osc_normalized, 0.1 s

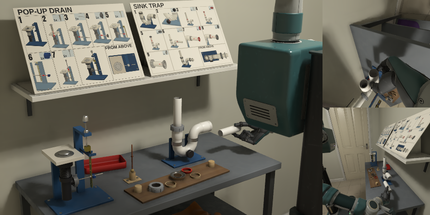R 553 -410 108, 60 77 19, 34 -3 -94, 16, tips 15 25 124, 15 67 125, 6 44 64, -10 43 57, -21 42 52. Base. Camera -657 998 757, 74 -61 -29, -64 -77 0

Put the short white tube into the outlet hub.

[0.000, 0.000, 0.000, 0.000, 0.000, 0.000, 0.97, 0.000, 0.000, 0.000, 0.000, 0.000, 0.000, 0.000, 0.000, 0.000, 0.000, 0.000, 0.000, 0.000, 0.000, 0.000, 0.000, 0.000, 0.000]
